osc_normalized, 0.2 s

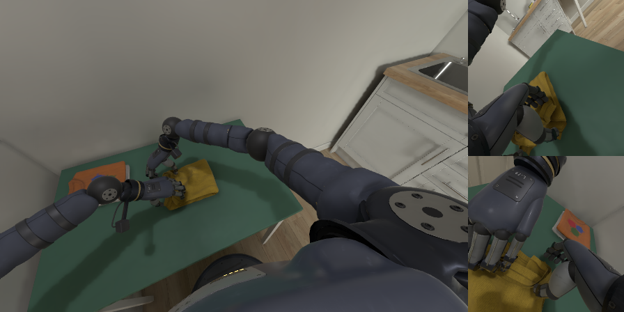R 549 88 50, -10 -5 -99, -2 100 -5, 60, tips 15 9 124, 21 85 125, 4 84 125, -13 84 122, -27 87 109. L 435 87 50, 11 -5 -99, -1 100 -5, 60, tips 15 -9 124, 21 -84 125, 4 -84 125, -13 -84 122, -27 -87 109. Base. Head -23 52. Camera 119 -29 631, 56 -24 -79, -40 -92 0

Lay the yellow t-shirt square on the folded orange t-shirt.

[0.000, 0.021, 0.002, 0.047, -0.001, -0.001, -0.26, 0.000, 0.000, 0.000, 0.000, 0.000, 0.000, 0.000, 0.000, 0.000, 0.000, 0.000, 0.000, 0.000, 0.000, 0.000, -0.004, 0.022, 0.004, 0.049, 0.004, 0.000, -0.25, 0.000, 0.000, 0.000, 0.000, 0.000, 0.000, 0.000, 0.000, 0.000, 0.000, 0.000, 0.000, 0.000, 0.000, 0.000, 0.000, 0.000, 0.000, 0.000, 0.000]
